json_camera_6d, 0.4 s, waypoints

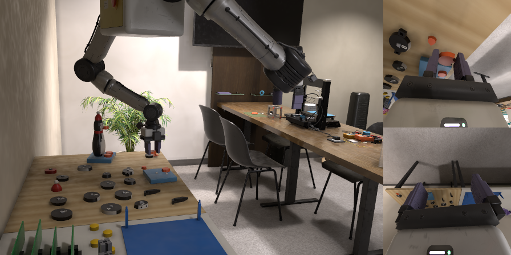R 351 -89 1323, -4 98 22, 45 21 -87, 94. L -171 101 1572, -4 98 22, 85 -8 52, 34. Base. Camera 1323, 4 -98 -22
{"right": {"position": [0.351, -0.089, 1.323], "rotation": [0.891, -0.067, 0.449, 0.452, 0.208, -0.867], "gripper": 0.094}, "left": {"position": [-0.171, 0.101, 1.572], "rotation": [-0.527, -0.203, 0.825, 0.849, -0.083, 0.522], "gripper": 0.034}, "base": [0.000, 0.000, 0.000]}

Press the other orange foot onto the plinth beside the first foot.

{"right": {"position": [0.351, -0.089, 1.323], "rotation": [0.891, -0.067, 0.449, 0.452, 0.209, -0.867], "gripper": 0.094}, "left": {"position": [-0.110, 0.127, 1.475], "rotation": [-0.408, -0.212, 0.888, 0.912, -0.052, 0.407], "gripper": 0.000}, "base": [0.000, 0.000, -0.001]}
